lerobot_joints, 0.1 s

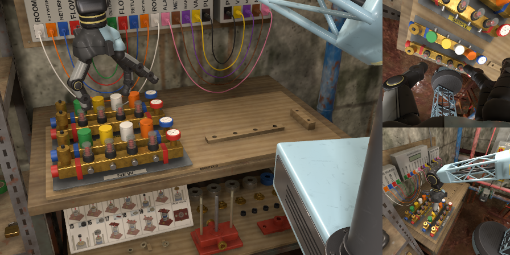R joints -75 58 -54 83 47 62 70, 622 531 217, 4 -3 -100, 55 -83 5, 87, tips 0 -57 176, 30 124 157, 0 53 178, -30 124 157. Torso joints 589. Camera -328 396 630, 88 -7 -48, -9 -100 -2
{"j1.pos": -75.4, "j2.pos": 58.1, "j3.pos": -53.5, "j4.pos": 83.2, "j5.pos": 46.8, "j6.pos": 62.5, "j7.pos": 70.2, "grip.pos": 57, "thumb_x.pos": 0.0, "thumb_y.pos": -56.6, "thumb_z.pos": 176.1, "index_x.pos": 30.3, "index_y.pos": 123.8, "index_z.pos": 157.4, "middle_x.pos": 0.0, "middle_y.pos": 53.4, "middle_z.pos": 178.4, "ring_x.pos": -30.3, "ring_y.pos": 124.4, "ring_z.pos": 157.1, "t1.pos": 588.6}

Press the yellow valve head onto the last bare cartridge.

{"j1.pos": -76.7, "j2.pos": 56.3, "j3.pos": -55.3, "j4.pos": 84.2, "j5.pos": 46.0, "j6.pos": 64.6, "j7.pos": 75.2, "grip.pos": 58, "thumb_x.pos": 0.0, "thumb_y.pos": -57.5, "thumb_z.pos": 176.0, "index_x.pos": 30.3, "index_y.pos": 123.9, "index_z.pos": 157.2, "middle_x.pos": 0.0, "middle_y.pos": 54.6, "middle_z.pos": 178.3, "ring_x.pos": -30.3, "ring_y.pos": 124.6, "ring_z.pos": 156.9, "t1.pos": 588.4}
